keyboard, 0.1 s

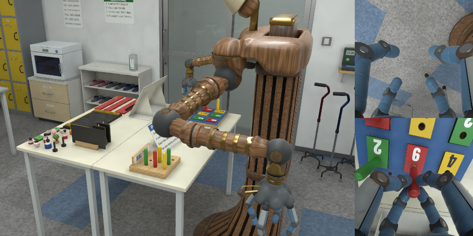R 100 851 2598, 0 100 0, -85 0 -53, 15, tips 0 -18 178, 18 -1 178, 0 16 178, -17 0 178. L 315 759 935, 0 100 0, -80 0 60, 80, tips 0 49 179, 49 0 179, 0 -50 179, -50 0 179. Base. Camera 1755, 0 37 93, 100 -1 0

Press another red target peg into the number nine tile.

R> f1 s1 x15 L> x1
